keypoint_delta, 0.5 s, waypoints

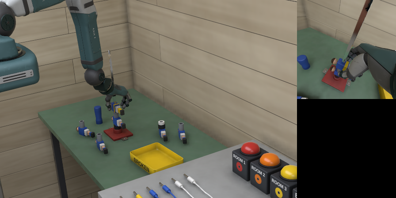R -193 768 1897, -19 92 35, 89 1 46, 43, tips 15 18 124, 22 76 125, 4 76 125. Base. Camera 1600, -3 37 93, 100 8 0

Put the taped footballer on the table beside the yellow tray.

R499500502524500513477500488t500514500i500487500m500487500 B500500500
